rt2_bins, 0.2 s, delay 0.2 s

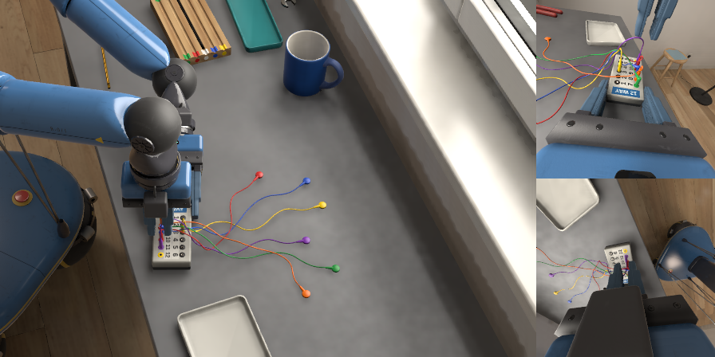R 641 -124 95, 1 -1 -100, -88 -47 0, 13. L 619 -50 21, 44 -81 -39, -88 -47 0, 60. Camera 1061 -761 1205, -22 57 -79, 90 44 6

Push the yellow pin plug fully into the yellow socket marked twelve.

0 130 134 128 128 128 197 227 128 128 128 128 128 128 120
